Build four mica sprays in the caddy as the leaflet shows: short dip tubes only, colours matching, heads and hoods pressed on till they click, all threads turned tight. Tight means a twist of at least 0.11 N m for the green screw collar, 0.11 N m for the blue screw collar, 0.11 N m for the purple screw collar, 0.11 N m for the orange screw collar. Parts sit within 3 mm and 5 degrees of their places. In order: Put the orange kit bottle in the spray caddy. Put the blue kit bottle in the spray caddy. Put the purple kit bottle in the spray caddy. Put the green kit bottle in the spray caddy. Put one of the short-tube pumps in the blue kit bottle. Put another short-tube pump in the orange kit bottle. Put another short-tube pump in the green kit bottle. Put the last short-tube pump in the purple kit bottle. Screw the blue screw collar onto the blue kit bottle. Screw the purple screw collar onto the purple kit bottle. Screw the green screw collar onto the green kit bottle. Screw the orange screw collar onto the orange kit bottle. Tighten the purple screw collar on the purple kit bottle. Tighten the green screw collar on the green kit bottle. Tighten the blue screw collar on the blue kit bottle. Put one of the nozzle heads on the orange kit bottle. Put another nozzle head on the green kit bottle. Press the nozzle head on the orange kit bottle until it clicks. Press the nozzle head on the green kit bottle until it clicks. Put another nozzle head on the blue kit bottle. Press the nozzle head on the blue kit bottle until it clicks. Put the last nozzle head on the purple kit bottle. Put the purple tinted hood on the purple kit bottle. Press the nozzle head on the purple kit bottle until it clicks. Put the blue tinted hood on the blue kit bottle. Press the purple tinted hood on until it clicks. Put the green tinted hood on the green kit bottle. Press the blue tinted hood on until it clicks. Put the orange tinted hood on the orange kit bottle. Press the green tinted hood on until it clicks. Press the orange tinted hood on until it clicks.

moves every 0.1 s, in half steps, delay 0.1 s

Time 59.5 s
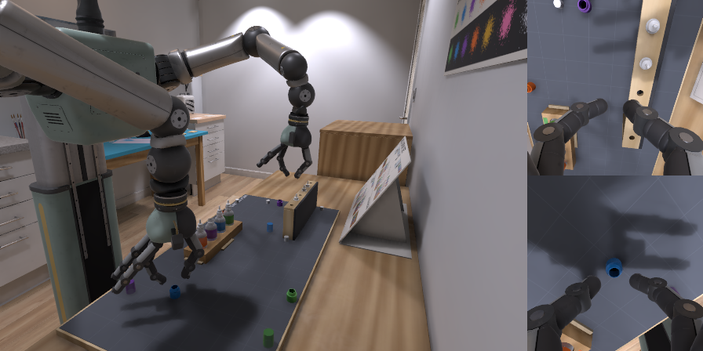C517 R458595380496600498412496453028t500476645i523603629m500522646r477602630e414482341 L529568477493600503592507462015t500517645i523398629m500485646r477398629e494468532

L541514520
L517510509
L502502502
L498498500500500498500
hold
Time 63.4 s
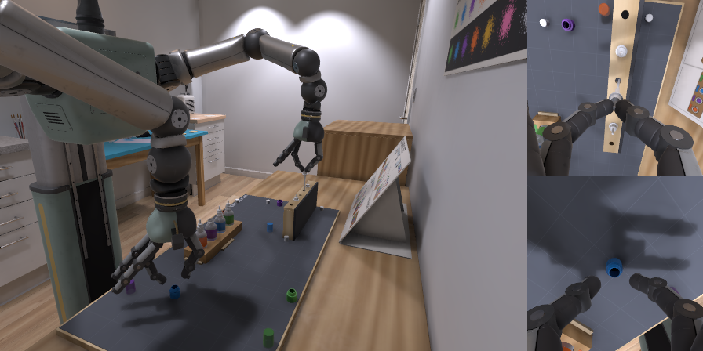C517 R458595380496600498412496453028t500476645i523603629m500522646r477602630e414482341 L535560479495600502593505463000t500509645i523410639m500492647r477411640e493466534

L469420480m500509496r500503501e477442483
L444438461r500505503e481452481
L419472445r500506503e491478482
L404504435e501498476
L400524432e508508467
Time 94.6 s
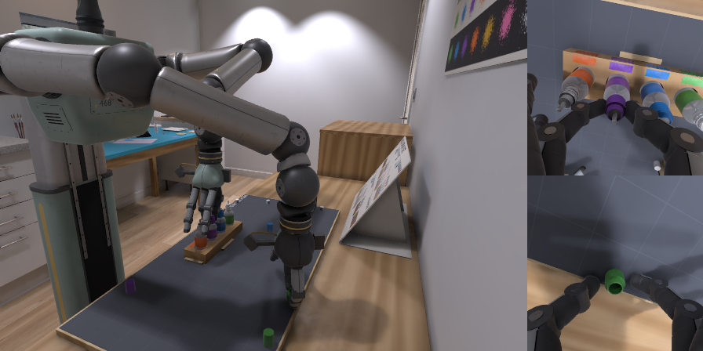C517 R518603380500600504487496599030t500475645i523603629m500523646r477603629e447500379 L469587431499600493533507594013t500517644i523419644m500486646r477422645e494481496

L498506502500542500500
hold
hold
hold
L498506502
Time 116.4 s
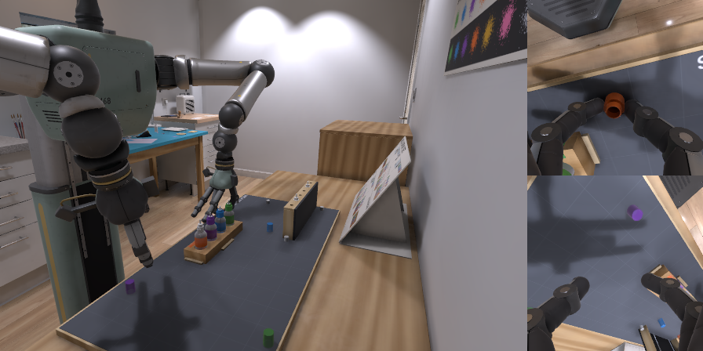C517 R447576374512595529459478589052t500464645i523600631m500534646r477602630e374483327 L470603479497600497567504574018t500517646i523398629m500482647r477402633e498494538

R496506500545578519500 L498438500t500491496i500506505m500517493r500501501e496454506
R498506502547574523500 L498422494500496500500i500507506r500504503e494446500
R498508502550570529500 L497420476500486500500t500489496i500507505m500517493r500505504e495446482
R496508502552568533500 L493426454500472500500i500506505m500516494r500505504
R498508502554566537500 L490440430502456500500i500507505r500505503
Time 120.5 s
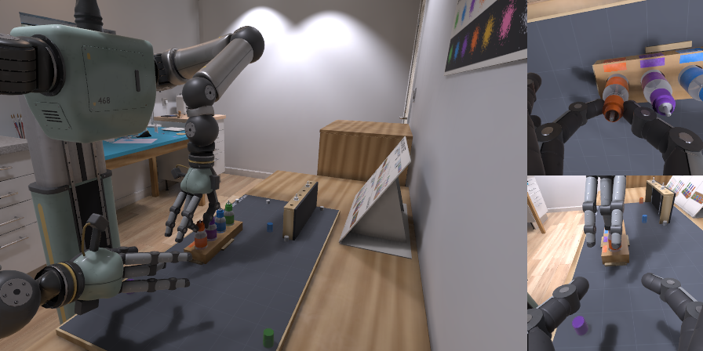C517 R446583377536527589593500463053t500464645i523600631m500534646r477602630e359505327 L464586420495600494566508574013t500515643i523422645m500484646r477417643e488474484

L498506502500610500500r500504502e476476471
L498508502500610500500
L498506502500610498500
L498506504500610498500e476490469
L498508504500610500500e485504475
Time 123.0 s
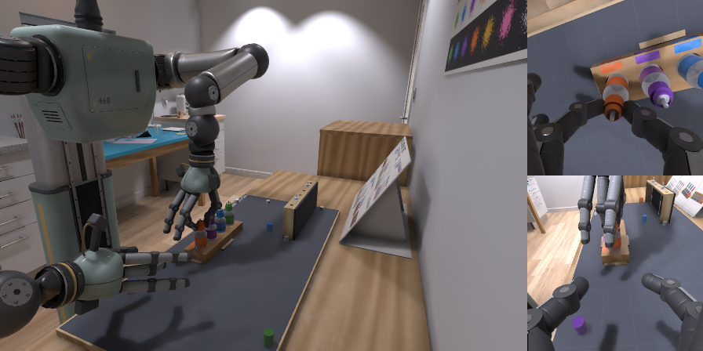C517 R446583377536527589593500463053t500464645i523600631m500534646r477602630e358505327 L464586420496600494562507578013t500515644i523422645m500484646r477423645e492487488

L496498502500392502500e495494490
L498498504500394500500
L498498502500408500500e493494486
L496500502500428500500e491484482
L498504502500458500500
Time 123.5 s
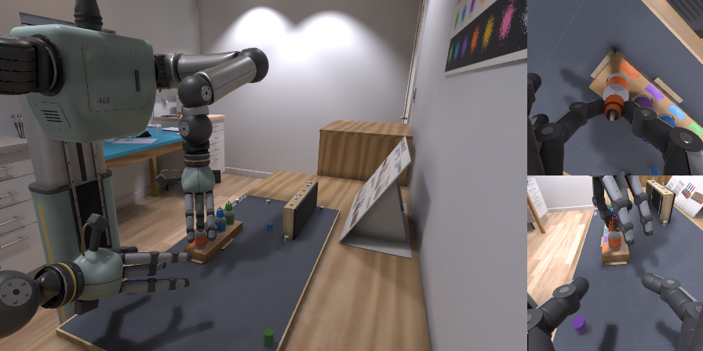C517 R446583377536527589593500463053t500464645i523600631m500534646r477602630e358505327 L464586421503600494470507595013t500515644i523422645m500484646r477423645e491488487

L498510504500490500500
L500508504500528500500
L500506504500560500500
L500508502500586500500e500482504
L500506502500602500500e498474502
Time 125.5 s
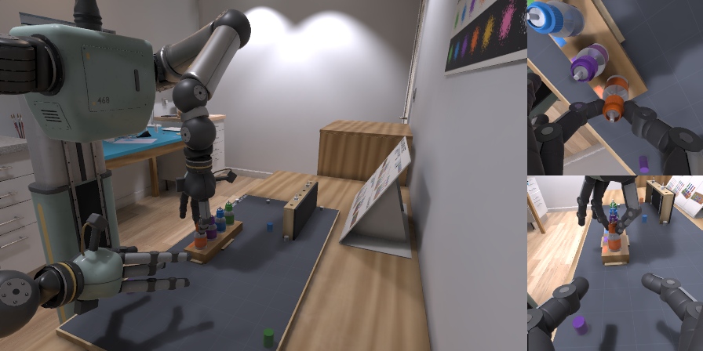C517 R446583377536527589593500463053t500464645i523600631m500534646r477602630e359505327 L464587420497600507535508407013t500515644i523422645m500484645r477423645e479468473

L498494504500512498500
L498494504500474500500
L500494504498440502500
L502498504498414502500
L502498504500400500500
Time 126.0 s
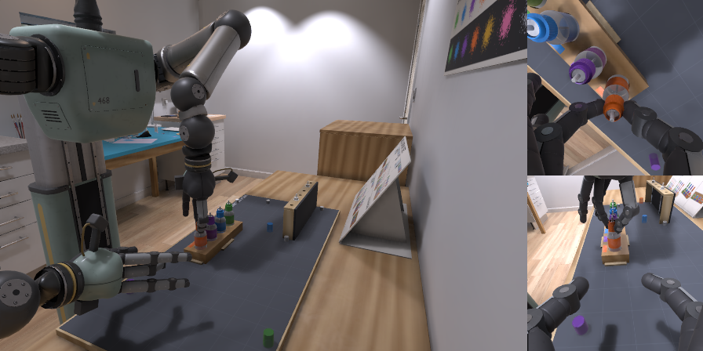C517 R446583377536527589593500463053t500464645i523600631m500534646r477602630e359505327 L464586420496600506544507411013t500515644i523422645m500484645r477423645e480469475

L500498502500394500500
L498498502500390500500
L498498504500392500500e519532523
L500498504500390502500e515522521
L498498504500390502500e513516519
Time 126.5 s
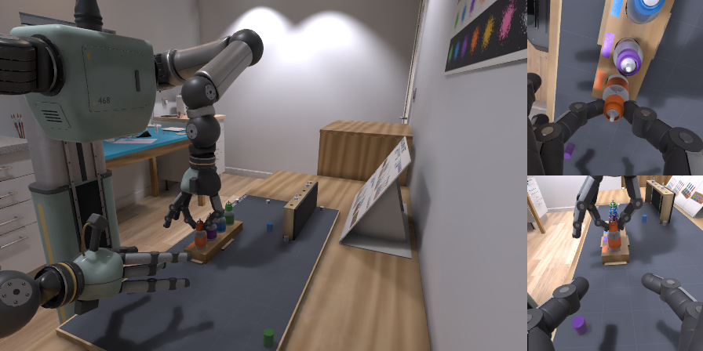C517 R446583377536527589593500463053t500464645i523600631m500534646r477602630e358505327 L464586420493600500599507489013t500515644i523422645m500484645r477423645e488478483

L498498504500390500500
L498500504500392500500
L498500504500394502500
L498498504500408502500e506522508
L498500504500426500500
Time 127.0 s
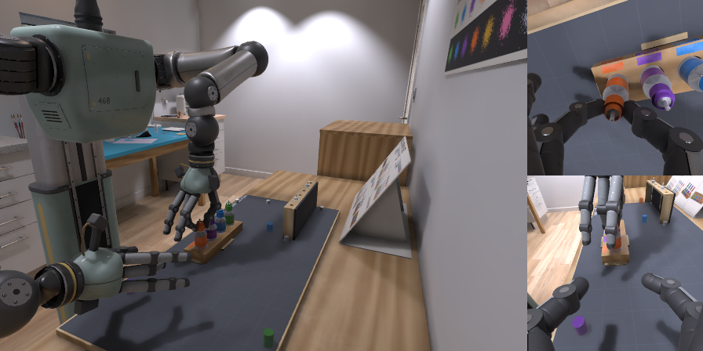C517 R446583377536527589593500463053t500464645i523600631m500534646r477602630e358505327 L464586420496600494560507580013t500515644i523422645m500484645r477423645e492486488

L498504502500458500500
L498508502500492500500
L498508502500528500500
L498506502500552500500
L500506502500540500500
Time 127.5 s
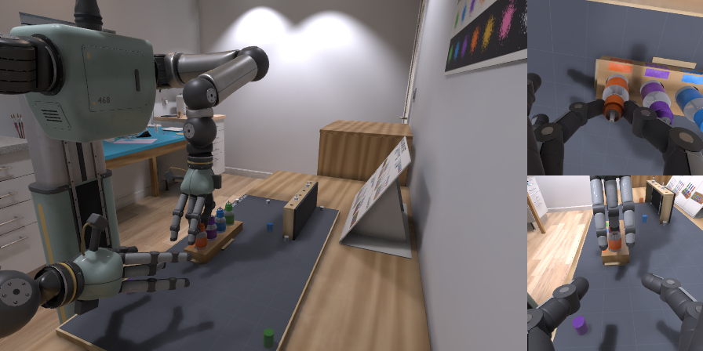C517 R446583377536527589593500463053t500464645i523600631m500534646r477602630e359505327 L464587420498600493538507592013t500515644i523422645m500484645r477423645e492488488

L498506504500516500500
L498506504
hold
L498506504500508500500
L498506504500548500500e491486486
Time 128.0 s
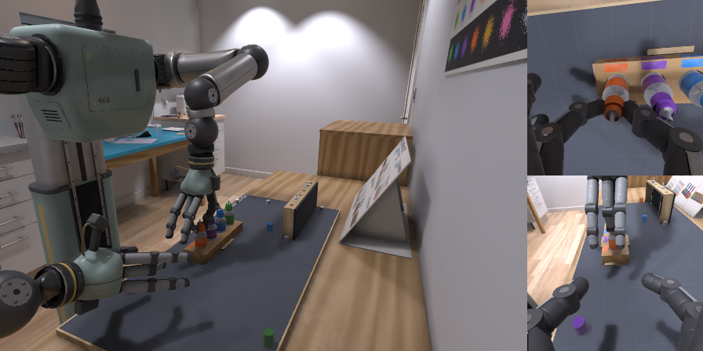C517 R446583377536527589593500463053t500464645i523600631m500534646r477602630e359505327 L464587420497600493554507584013t500515644i523422645m500484645r477423645e492487488

L498506502502590500500
L498508502502608500500
L498508502500612500500
L498506502500612500500e480470471
L498508502500612500500
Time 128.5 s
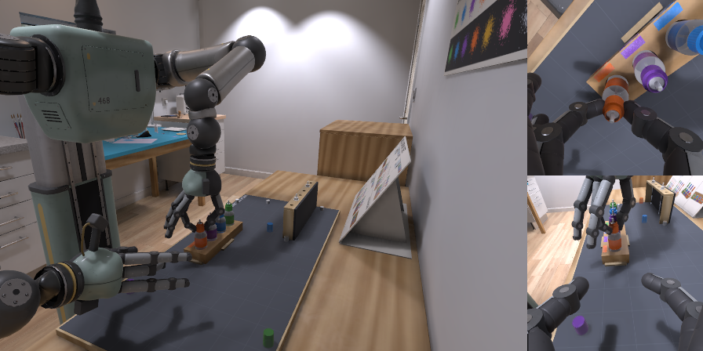C517 R446583377536527589593500463053t500464645i523600631m500534646r477602630e359505327 L464587420493600498597507525013t500515644i523422645m500484645r477423645e489481484

L496508502500612498500
L496506504500612498500e470468466
L496508504500610500500
L496508504500608500500
L496506504500596500500
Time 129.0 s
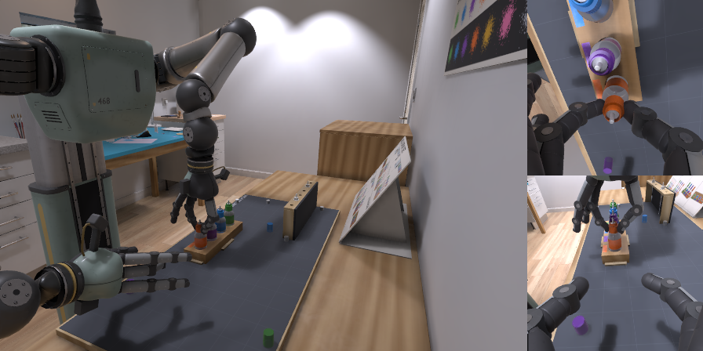C517 R446583377536527589593500463053t500464645i523600631m500534646r477602630e358505327 L464587420495600505571507430013t500515644i523422645m500484645r477423645e482471476

L498506506500576500500e489502483
L498508506500544500500
hold
L498506506500504500500t500473486
hold
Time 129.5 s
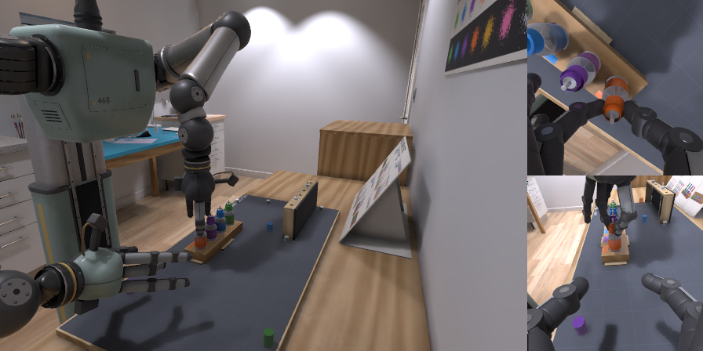C517 R446583377536527589593500463053t500464645i523600631m500534646r477602630e359505327 L464588420498600507523507403013t500515644i523422645m500484645r477423645e479469473

hold
R500500506 L498504504t500479491m500535480
R503502512 L498500504t500493497m500513495
R507504520 L498498504t500500499m500500501
R509506524500502500500 L500496504t500500499
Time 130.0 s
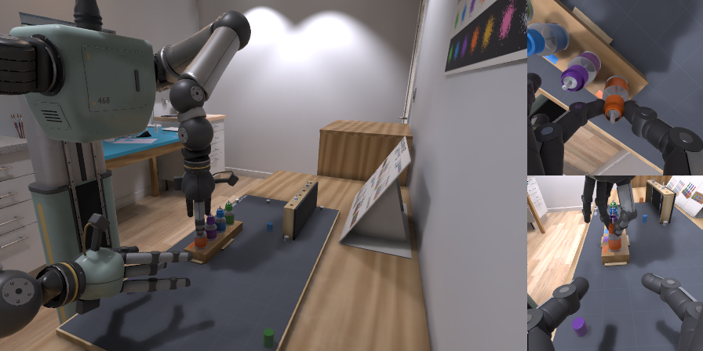C517 R446583378536527589593500463053t500464645i523600631m500534646r477602630e359505327 L464587420498600507523507403014t500516644i523422645m500484646r477423645e479468473

R510508529 Lt500500499m500499500
R512510535 L498494502
R514512541 L498478502t500502500m500498499
R517514545 L498464504500496500500t500506500i500492496m500495499r500492496
R519514547e532510500 L498468504500474498500t500508501i500486493m500494500r500486492
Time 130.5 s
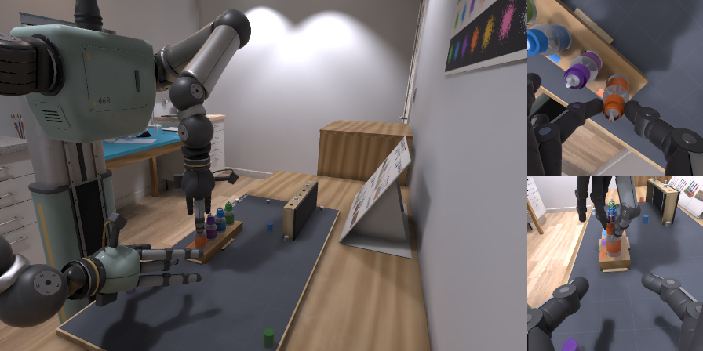C517 R450586386537527589592500462053t500464645i523600631m500534646r477602630e363508327 L464585420498600507522507403019t500518644i523422645m500481646r477423645e479467474

R519514547 L498478504498446498500t500506501i500486492m500496501r500483490
R519514547 L500484504498426498500i500487491r500487491
R517516547 L500488504498414498500i500488491r500488492
R516514541 L498492504498410498500r500491493e517520515
R514512537498502500500 L500492504498410500500i500494495e517518517
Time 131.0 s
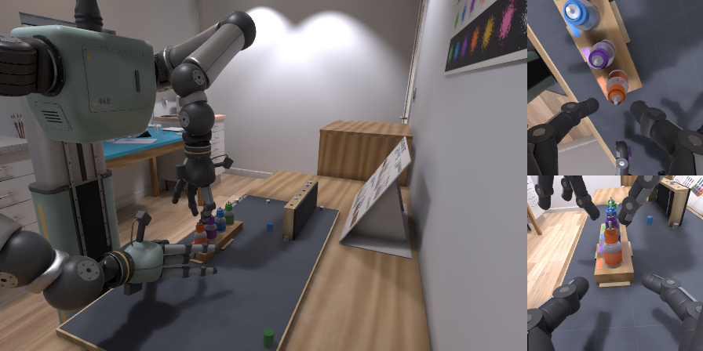C517 R455591399537527589593500462053t500464645i523600631m500534646r477602630e370512328 L464579420497600504569505427031t500525645i523404634m500476647r477404634e483468479

R510510531 L498492504500420500500
R507508526 L498492504500428500500
R505504518 L498494504500440500500i500499499
R505502514 L500494504498452502500
L500496504498474500500
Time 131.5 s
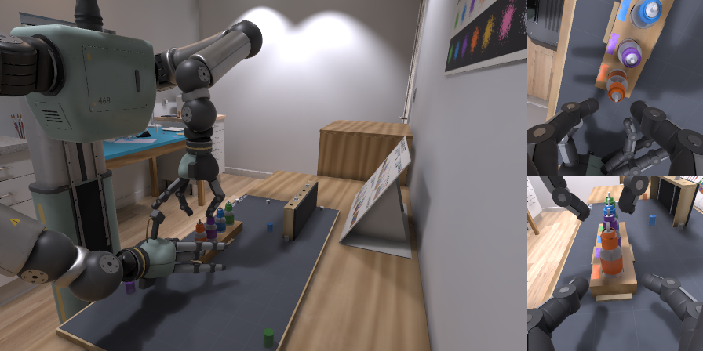C517 R458594406537528589592500461053t500464645i523600631m500534646r477602630e375515329 L464577421496600501600504492031t500525645i523398629m500476647r477398630e487473484

L498498502500492500500
R498498502
hold
Rt500501500i500502498m500499500 Lm500501500
R501502510t500505500m500496500 L500502504
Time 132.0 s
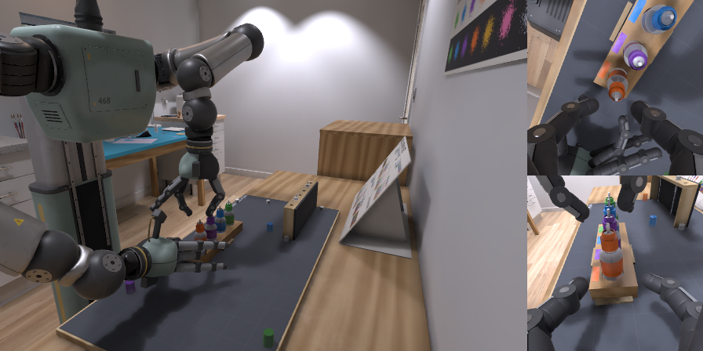C517 R459594407537528589592500461053t500464645i523600631m500534646r477602630e375515329 L464577420496600500600504504031t500525645i523398629m500476647r477398630e488474484

R503504520500498500500 L500504504
R508504528m500496500 L500508502
R510506533t500505500m500496500 L500510500500498498500
R510508535m500496500 L498512500
R510508533t500505500m500496500 L498514500
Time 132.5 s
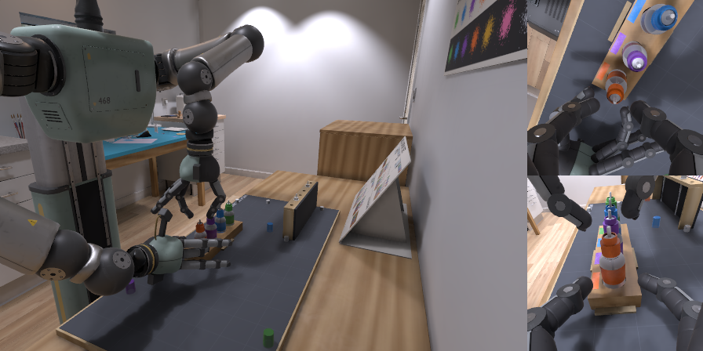C517 R460595412536528589593500462044t500469645i523600632m500530646r477602630e379518330 L464579420496600500600504504030t500525645i523398629m500477647r477398630e488475484

R508506528t500505500m500496500 L498514502
R507504522500500500500m500496500 L498514502
Rt500504500m500496500 L498514502
R500500506t500504500m500496500 L498512502
Rt500504500m500496500 L498512502
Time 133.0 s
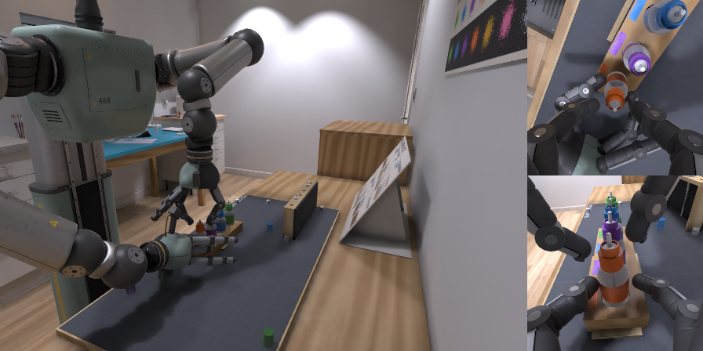C517 R463597418536527589593500462031t500475645i523600632m500524646r477602630e382521331 L464584420496600500600504504030t500525645i523398629m500477647r477398630e488478482

Rt500504500m500496500 L498510502
R500500504t500499500m500496500 L500508504
Rt500509497i500502498m500486495r500499501 L500504504
Rt500520492i500499501m500471487r500496503 L500502502
Rt500529486i500496504m500461478r500493506
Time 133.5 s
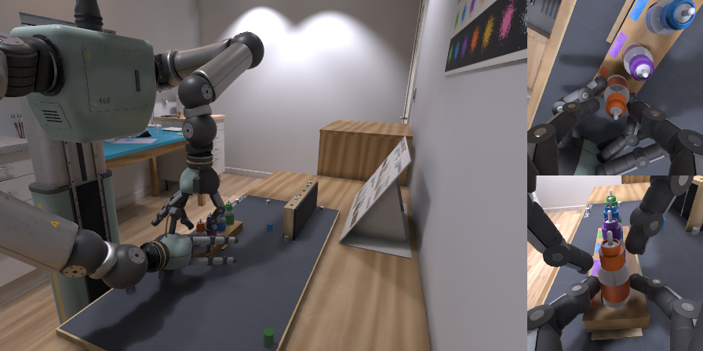C517 R463597418536527589593500462024t500477645i523599632m500519646r477602630e383521331 L464586420496600500600504504030t500525645i523398629m500477647r477398630e488480482

Ri500494505
Rt500528487i500493505m500462478r500494505
Ri500494505r500493505
Rm500461478r500494504
Rt500526488i500496503r500496503 L498498504
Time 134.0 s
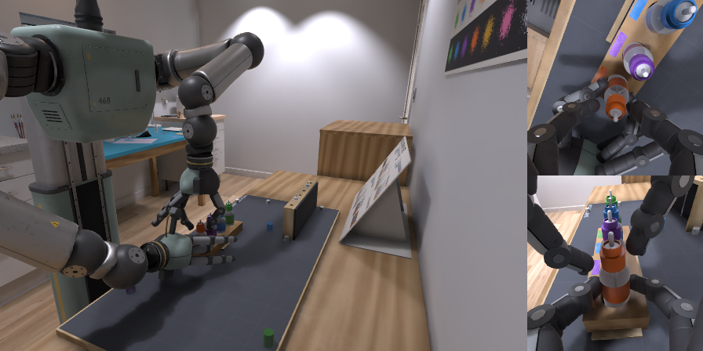C517 R463597419536527589593500462021t500480644i523592638m500519645r477594637e383521331 L464586420496600500600504504030t500525645i523398629m500477647r477398630e488480482

Ri500498501r500495503
hold
Rr500498501
Rr500498501
Rr500497502
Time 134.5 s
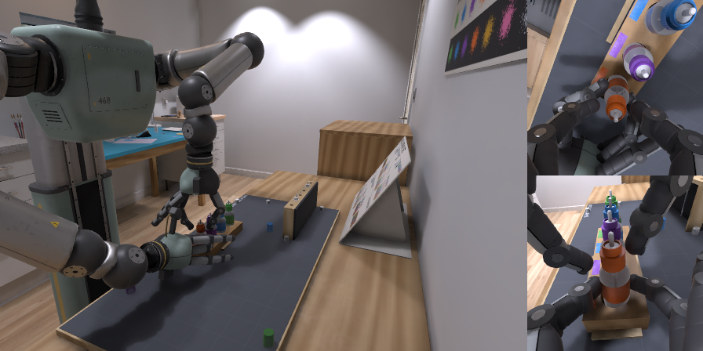C517 R463597419536527589593500462021t500480644i523585643m500519645r477587641e383521331 L464586420496600500600504504030t500525645i523398629m500477647r477398630e488480482

Lt500497500m500504500
L500500500t500494500m500507500
Rr500500499 Lt500490500m500505500
L500500502t500496500m500505500
Rr500500499 L500502502t500495500m500505500
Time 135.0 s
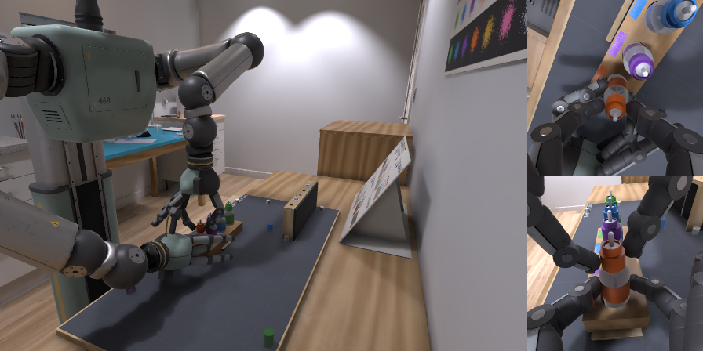C517 R463597419536527589593500462021t500480644i523584643m500519645r477583643e383521331 L464586420496600500600504504019t500519645i523398629m500482647r477398630e488480482

Rr500496502 Lt500489495i500502502m500519492r500502502
Rr500494503 Lt500477488i500504503m500536479r500505504
Lt500470482i500506505m500544468r500506505
Lt500475487i500506505m500538476r500506505
Lt500472484i500506505m500542471r500506505
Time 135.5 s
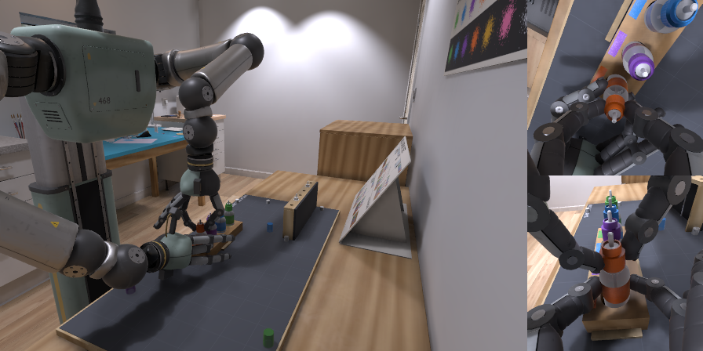C517 R463597419536527589593500462021t500480644i523584643m500519645r477578645e383521331 L464587420496600500600504504014t500516644i523402633m500485646r477403634e488480482

Lt500471483i500507505m500544469r500506505
L498498504500506500500i500507504r500506504
L498498504500516500500i500507504r500504503e496490496
L498498502500524500500i500507504r500503502
L498498502498528500500i500506504m500545468r500504502
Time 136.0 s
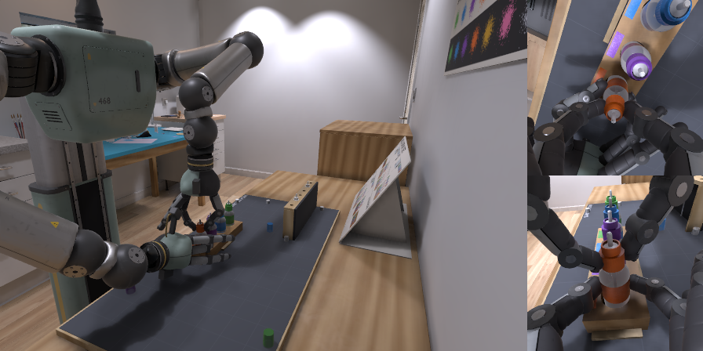C517 R463597419536527589593500462021t500480644i523584643m500519645r477578645e383521331 L464587420496600501600504496013t500516643i523412639m500485646r477410639e488479482

L498498502498526500500i500506503r500501501
R500498504 L500498502500526500500i500506503r500502501
L500498502500526500500i500506503r500503502
L498498502500526498500r500502501
L498498502500524498500
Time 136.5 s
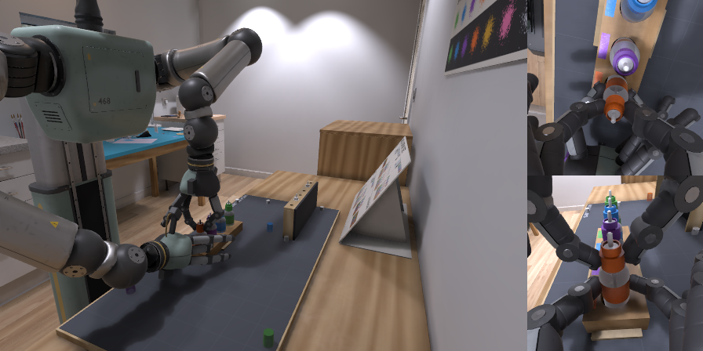C517 R463597419537527589592500462021t500480644i523584643m500519645r477578645e382521331 L464587420496600501595504470014t500516643i523421645m500485646r477415642e486477480

L498498502500516500500
L500498502500510500500r500502501
R500498502500500500500 L500498502500500500500
hold
hold
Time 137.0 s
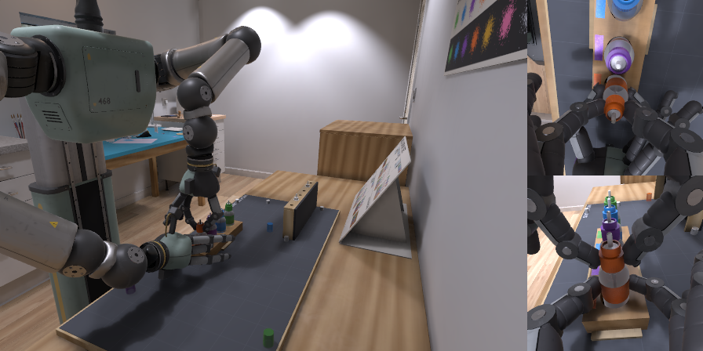C517 R463597418537527589592500461021t500479644i523584643m500518645r477578645e382521331 L464587420496600502593505464014t500516643i523422645m500485646r477416643e486476480

Lr500502501
hold
Rt500525489m500465482 Lt500473485m500542472
Rt500512496i500502499m500483494 L498498504t500487495m500521491r500499500
R498498502t500499500i500501500m500499500 Lt500501500m500501500
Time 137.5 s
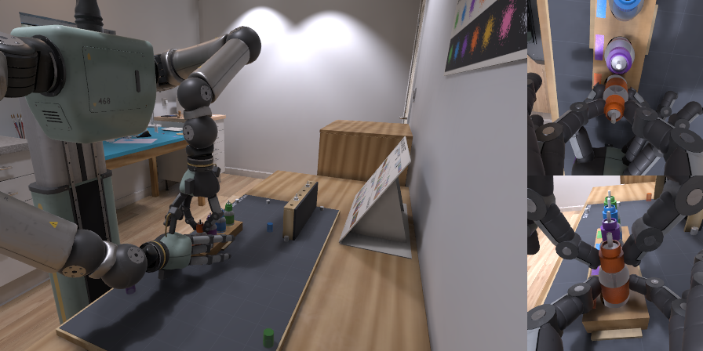C517 R463597418537527589592500461021t500479644i523584643m500518645r477578645e382521331 L464587420496600502593505464014t500516643i523422645m500485646r477418644e486477480

R498498500m500501500 L498496502m500499500
R498498500
R498498500t500500499i500499500 L498496502t500500499r500500499
R498498500t500499500i500503498m500501500r500505498 Lt500501500m500500499r500499499
R501498510t500495500i500506497m500506500r500508496 L500482504t500505500i500495498m500495500r500496498
